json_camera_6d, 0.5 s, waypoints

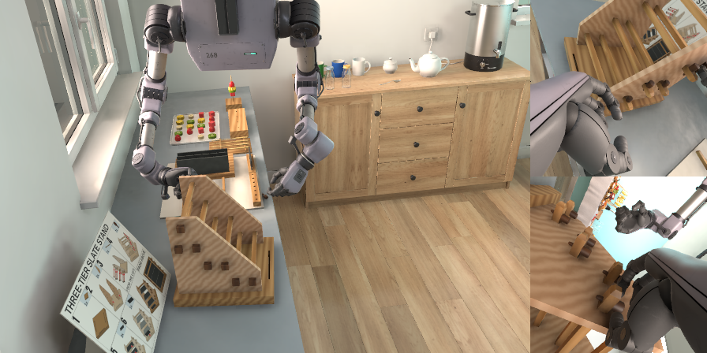R -238 62 1640, 26 49 -84, 95 -30 12, 9, tips 15 29 109, 22 63 110, 5 43 72, -11 40 64, -27 38 58. L 17 35 1716, -68 31 66, 18 -80 57, 11, tips 15 -28 108, 22 -65 109, 5 -44 74, -11 -40 66, -27 -38 59. Base. Camera 1083, -6 -86 -50
{"right": {"position": [-0.238, 0.062, 1.640], "rotation": [0.192, 0.822, 0.537, 0.947, -0.299, 0.118], "gripper": 0.009, "thumb": [0.015, 0.029, 0.109], "index": [0.022, 0.063, 0.110], "middle": [0.005, 0.043, 0.072], "ring": [-0.011, 0.040, 0.064], "little": [-0.027, 0.038, 0.058]}, "left": {"position": [0.017, 0.035, 1.716], "rotation": [-0.706, -0.508, -0.494, 0.182, -0.804, 0.566], "gripper": 0.011, "thumb": [0.015, -0.028, 0.108], "index": [0.022, -0.065, 0.109], "middle": [0.005, -0.044, 0.074], "ring": [-0.011, -0.040, 0.066], "little": [-0.027, -0.038, 0.059]}, "base": [0.000, 0.000, 0.000]}

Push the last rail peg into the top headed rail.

{"right": {"position": [-0.241, 0.055, 1.652], "rotation": [0.193, 0.822, 0.536, 0.947, -0.299, 0.117], "gripper": 0.010, "thumb": [0.015, 0.029, 0.109], "index": [0.022, 0.063, 0.110], "middle": [0.005, 0.043, 0.074], "ring": [-0.011, 0.040, 0.066], "little": [-0.027, 0.038, 0.059]}, "left": {"position": [0.017, 0.035, 1.716], "rotation": [-0.707, -0.507, -0.493, 0.182, -0.804, 0.566], "gripper": 0.010, "thumb": [0.015, -0.028, 0.108], "index": [0.022, -0.064, 0.109], "middle": [0.005, -0.044, 0.074], "ring": [-0.011, -0.040, 0.065], "little": [-0.027, -0.037, 0.058]}, "base": [0.000, 0.000, 0.000]}
